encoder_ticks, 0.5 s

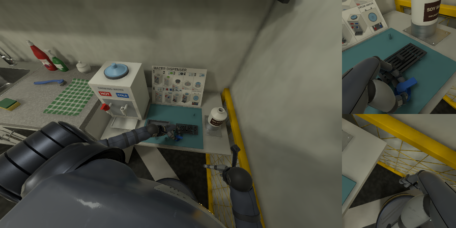R joints -14 14 -27 129 -2 -96 104, 326 -105 121, 6 58 -81, 36 -77 -53, 96, tips 15 -12 123, 21 106 124, 4 106 125, -13 107 122, -28 104 102. L joints -5 36 -31 102 30 -33 40, 426 154 45, -1 -47 -88, -100 2 0, 17, tips 15 -32 123, 23 -64 125, 7 -63 124, -10 -40 63, -21 -39 57. Torso joints 781. Base. Head 28 54. Camera 114 34 763, 52 28 -81, 47 -88 0
1884,2206,1744,3513,2026,952,3235,96,15,-12,123,21,106,124,4,106,125,-13,107,122,-28,104,102,1994,2462,1700,3205,2385,1671,2501,17,15,-32,123,23,-64,125,7,-63,124,-10,-40,63,-21,-39,57,781,0,0,2048,2367,2664

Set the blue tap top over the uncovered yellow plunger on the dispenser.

1884,2206,1744,3514,2026,952,3235,96,15,-12,123,21,106,124,4,106,125,-13,107,122,-28,104,102,2284,2593,1398,3068,3017,1701,1915,2,15,-37,122,23,-59,124,7,-61,124,-10,-41,58,-21,-40,53,781,0,0,2048,2366,2663
